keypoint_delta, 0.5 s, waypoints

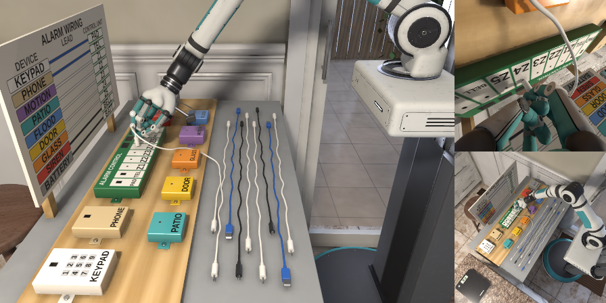R -253 459 919, -55 72 -41, -68 -68 -28, 15, tips 0 31 89, 6 2 140, -1 -6 126, -7 6 144, 16 6 106. Base. Camera 1377, -1 49 87, 100 1 0

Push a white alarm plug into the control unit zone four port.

R502517500506504501499499498t500496511i486502490m492494487r512487489l504501488
